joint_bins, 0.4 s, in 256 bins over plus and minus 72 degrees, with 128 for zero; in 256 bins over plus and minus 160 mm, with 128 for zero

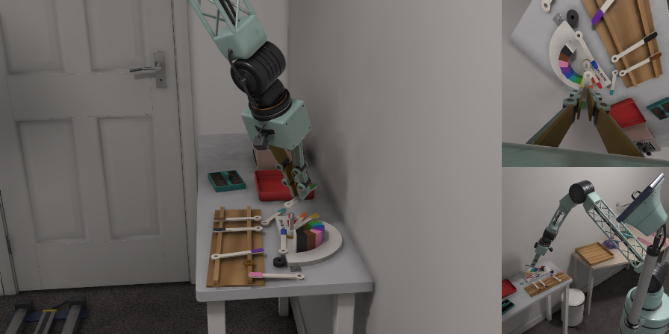R joints -11 51 99 59 16 91, 923 257 124, 30 30 -91, -70 71 0, 10. Torso joints 220. Base. Camera 723 -995 649, 6 93 -35, 100 -8 -2

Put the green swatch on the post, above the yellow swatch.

126 129 129 129 116 151 11 128 128 128 128
